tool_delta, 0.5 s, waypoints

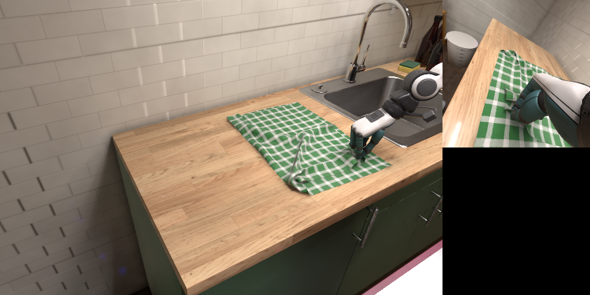R 410 531 720, 0 100 0, -100 0 -9, 0, tips 14 42 124, 17 51 126, 6 43 68, -10 40 60. Camera 555, 0 57 82, 100 0 0

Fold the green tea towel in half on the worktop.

R503489474516501505500t503518493i503482492m501501495r500502496
